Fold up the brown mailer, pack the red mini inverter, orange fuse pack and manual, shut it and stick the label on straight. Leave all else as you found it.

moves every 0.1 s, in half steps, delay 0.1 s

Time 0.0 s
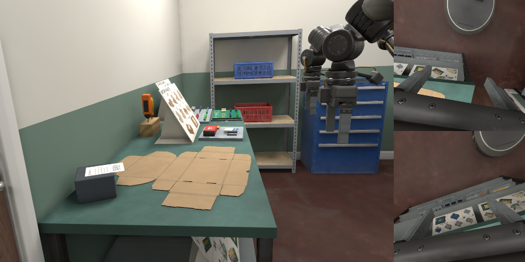C514 R612557542500600500480500402110e673474540 L582550423500600500480500402110e602451364

hold
R500496500 L500496500
R500488500e500488500 L500488500e500488500
R500474500e500474500 L500476500e500474500
R501462499e500462500 L501462499e500462500
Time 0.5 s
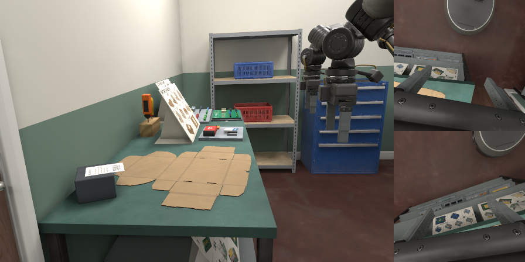C514 R612554543500600500480500402110e673471540 L582548423500600500480500402110e603448364

R501454499e501456499 L500454497e501458499
R500448500e500452497 L499448499e504454496
R500448500e500454497 L500450500e503456497
R499458499e500458500 L500458500e500458500
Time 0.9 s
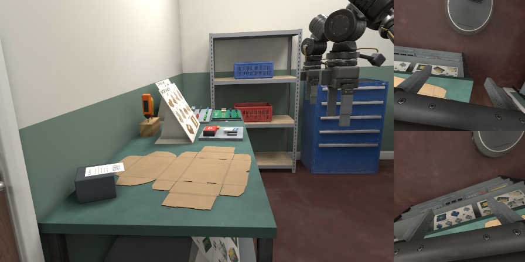C514 R612543543500600500480500402110e674461539 L582536423500600500480500402110e603439364

R499460499e499460501 L500460500e499458501
R500460500e500458500 L500458500e500458500
R500458500e501458499 L500456500e500458500
R501456499e500458500 L501456499e501458499
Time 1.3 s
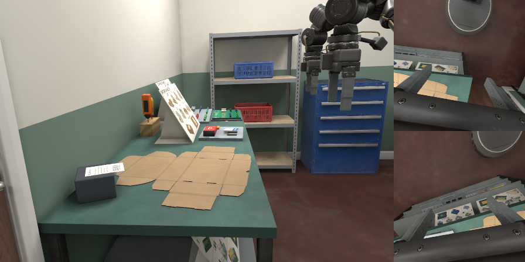C514 R612535543500600500480500402110e673452539 L582528423500600500480500402110e603430364

R501458499e501460501 L501460499e500458500
R500460500e500460500 L500460500e499458501
R500458500e500458500 L500458500e500458500
R500458500e500458500 L500458500e500458500
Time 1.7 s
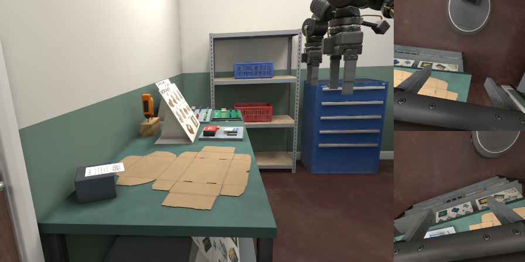C514 R612526543500600500480500402110e674444539 L582519423500600500480500402110e603421364

R501460499e500460500 L501462499e499460501
R501460499e500458500 L500460497e499458501
R500458500e499458501 L499460499e499458501
R500462500e499460504 L500464500e497458503
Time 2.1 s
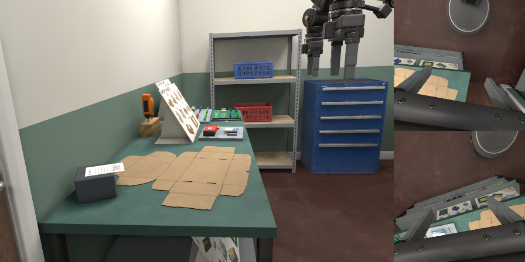C514 R612517542500600500480500402110e674435539 L582510422500600500480500402110e603412364

R500474500e497470506 L500474500e496468504
R500488500e499484504 L500486500e497482503
hold
hold
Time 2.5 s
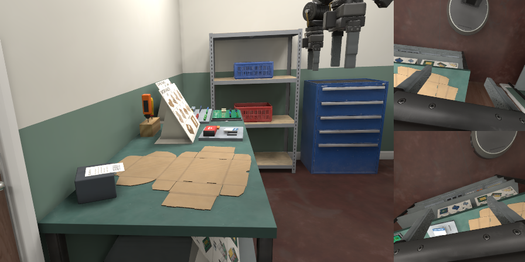C514 R612515543500600500480500402110e673431540 L582508423500600500480500402110e602408364

hold
hold
L500498500500458500500
L500498500500416500500
L500500500500398500500
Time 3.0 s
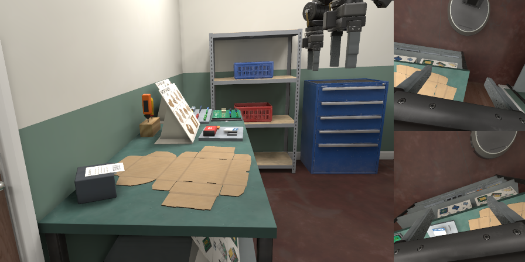C514 R612514542500600500480500402110e673431540 L582507423500600500500500400110e600409364

L499500499500396500500
L500500500500396500500e482510493
L501498499500396500500
L501500499500396500500
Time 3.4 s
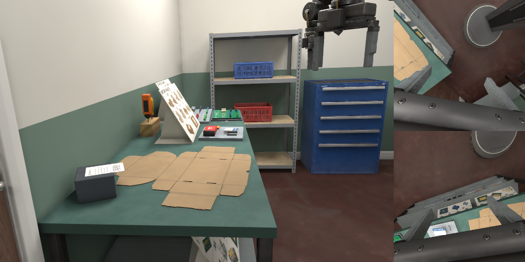C514 R612515542500600500480500402110e673431540 L582508423500600500569500428110e596411362

L500500500500398500500
L500500500500396500500e482510496
L500500500500396500500
L501500499500396500500
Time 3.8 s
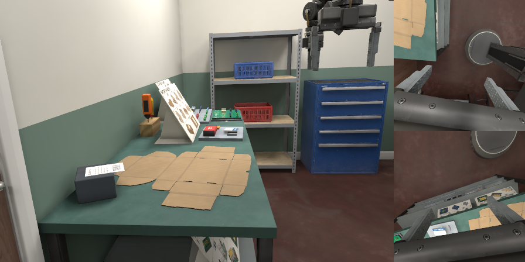C514 R612514543500600500480500402110e673431540 L582507423500600500600500495110e591414361

L501500499500396500500
L500498500500396500500
L500500500500396500500e486512500
L500500500500396500500
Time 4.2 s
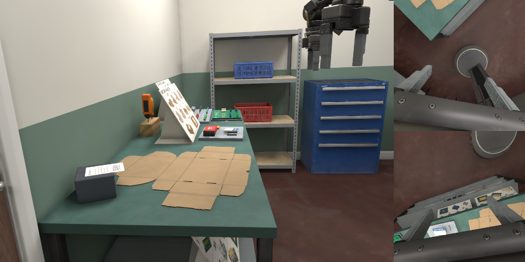C514 R612514542500600500480500402110e673431540 L582507423500600501575499566110e587417360

L499500499500396500500
L500498500500396500500
L496504496499400499500e483514500
L475530480499422499500
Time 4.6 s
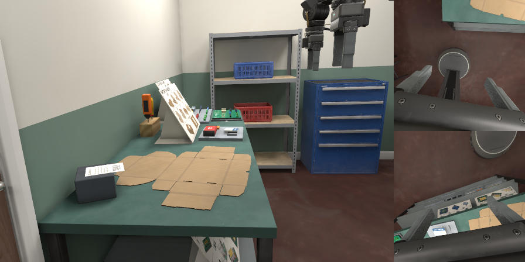C514 R612514543500600500480500402110e673431540 L582508422500600500500500600110e583420360

L452560460499448499500
L438574448499460499500
L434576447499462499500
L434576447499460499500
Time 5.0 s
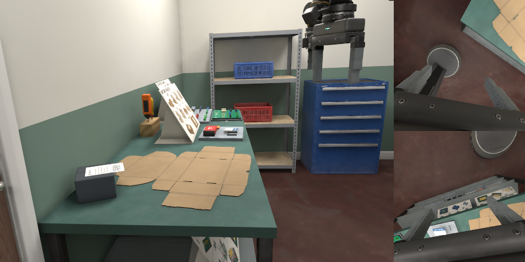C514 R612514543500600500480500402110e673431540 L572520415501600500469501595110e572430354

L438574448497460497500e458552471
L440572450497462500500
L438574451497462500500
L437576450499462499500
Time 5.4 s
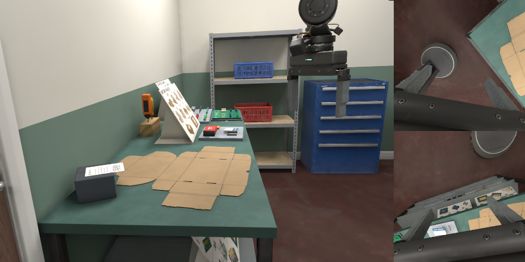C514 R612514543500600500480500402110e673431540 L559536404503600498443503582110e563441347

L437574450499462499500
L437574447497460500500
L438574448497460500500
L438574451497462500500e478556477
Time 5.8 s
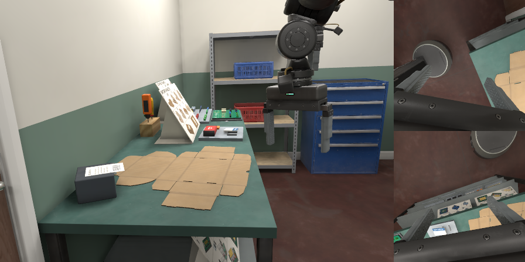C514 R612514542500600500480500402110e673431540 L543554392505600498420506559110e556455341

L438572451499462499500e482554481
L438574451499462499500e482562479
L438572451499462499500e482576473
L450558460499470501500e486566480
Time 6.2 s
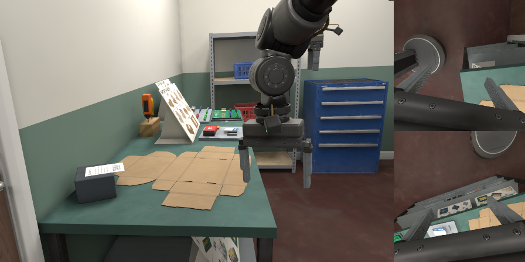C514 R612514543500600500480500402110e674431540 L530569382508600498407508535110e552469337

L466542471499478501500
L483522486499488501500
L494506497
hold
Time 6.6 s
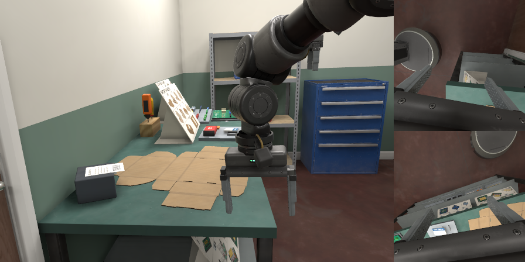C514 R612514542500600500480500402110e673431540 L525575378508600498403508525110e551475335

hold
hold
R500500500
R504504504499502501500
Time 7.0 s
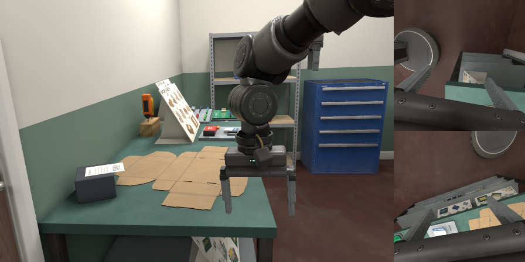C514 R612514542500600500480500402110e673431540 L525575378507600498404508525110e551474335

R511510509496502504500
R515518513493504504500
R518526516491504506500e528530517
R522536517490504507500e534538520
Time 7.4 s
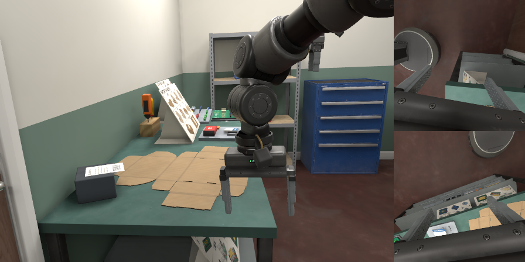C514 R615518545497600495478495403110e678436543 L525575378507600498404508525110e551474335

R524544513487504507500
R523554509484502507500
R520564503483502508500
R514576495481500510500
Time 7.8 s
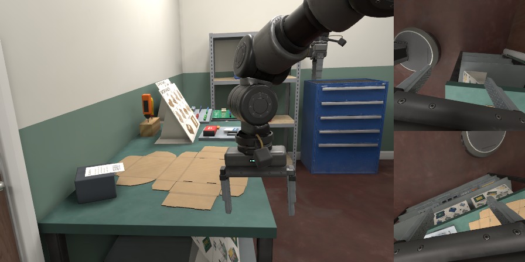C514 R620529547491598485476483404110e687449549 L525575378507600498404508525110e551474335

R506584483479496510500e525596531
R495590469476492510500e511608531
R482594453476488510500e497612528
R473594437477482511500e483614522
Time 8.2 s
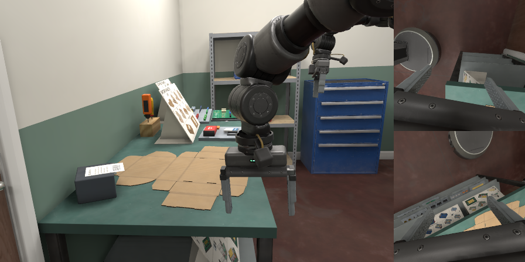C514 R620545542485594470482467407110e690471556 L526575378507600498404507525110e551474335

R460592422479478510500e463612519
R449586407480472511500e443610513
R443578396481468510500e426600508
R436566386486462511500e409588499
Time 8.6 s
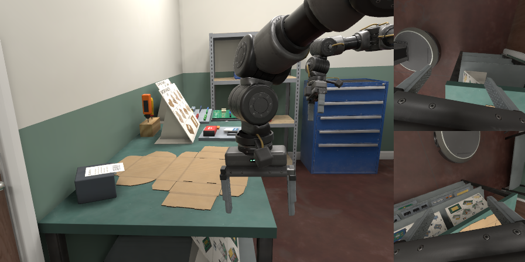C514 R611565525486587453501452412110e679494559 L526575378507600498404507525110e551474335

R431556377490456513500e391574492
R435548376493452513500e379556484
R439534386498452513500e377536477
R446524396504450513500e373516470
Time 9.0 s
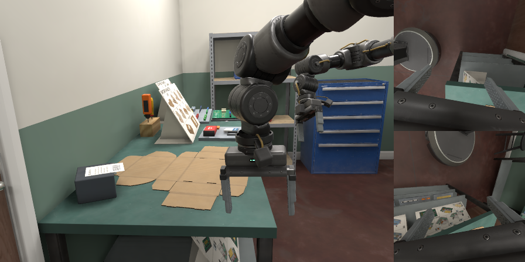C514 R595577498497582443537448423110e654506556 L525575378507600498404508525110e551474335

R453518406510450513500e375500463
R457510422514450514500e378484457
R461506434518450513500e385466453
R464502451521454513500e392458449
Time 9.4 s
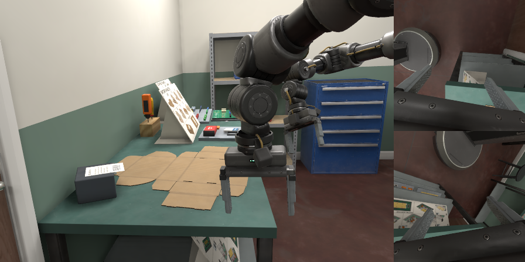C514 R585580480509588453568460438110e628503547 L525575378507600498404508525110e551474335

R466500468524456513500e405446448
R468496484525460512500e414442447
R469492497525464512500e426438450
R470490504527468510500e437440450
